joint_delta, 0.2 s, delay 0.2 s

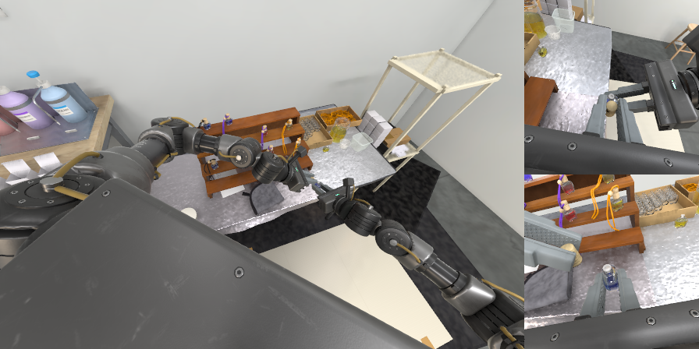R joints 39 31 -74 108 -8 -33 -127, 525 -4 109, 57 68 -47, 76 -64 0, 18. L joints 58 36 -85 120 -22 -42 -101, 506 27 167, 53 -63 -57, -76 -64 0, 16. Torso joints 712. Camera 114 33 696, 51 26 -82, 45 -89 0

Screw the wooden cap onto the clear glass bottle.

R500500500501500499500482 L511457492447504511501484
